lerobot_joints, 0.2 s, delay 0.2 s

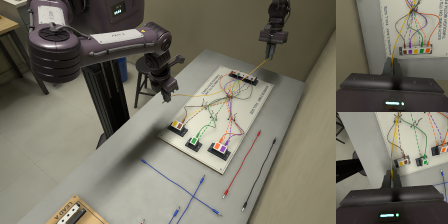R joints 91 38 -107 122 -66 -9 95, 368 -70 173, 4 17 -98, 97 -24 0, 6. L joints 83 50 -95 48 -69 16 -12, 611 434 174, 18 -22 -96, -96 19 -22, 6. Torso joints 828. Base. Camera 735 -578 772, -39 55 -74, 82 57 -1
{"right_j1.pos": 90.6, "right_j2.pos": 37.8, "right_j3.pos": -106.7, "right_j4.pos": 121.7, "right_j5.pos": -65.5, "right_j6.pos": -9.4, "right_j7.pos": 95.1, "right_grip.pos": 6, "left_j1.pos": 83.1, "left_j2.pos": 50.3, "left_j3.pos": -95.0, "left_j4.pos": 48.4, "left_j5.pos": -68.5, "left_j6.pos": 16.2, "left_j7.pos": -12.2, "left_grip.pos": 5, "t1.pos": 827.8, "forward.pos": 0.0, "left.pos": 0.0, "turn_left.pos": 0.0}

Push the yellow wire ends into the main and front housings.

{"right_j1.pos": 83.3, "right_j2.pos": 36.1, "right_j3.pos": -110.6, "right_j4.pos": 115.9, "right_j5.pos": -59.3, "right_j6.pos": -15.8, "right_j7.pos": 89.0, "right_grip.pos": 0, "left_j1.pos": 76.2, "left_j2.pos": 46.4, "left_j3.pos": -95.3, "left_j4.pos": 41.6, "left_j5.pos": -61.9, "left_j6.pos": 18.3, "left_j7.pos": -14.0, "left_grip.pos": 0, "t1.pos": 827.9, "forward.pos": -0.2, "left.pos": 0.1, "turn_left.pos": 0.0}
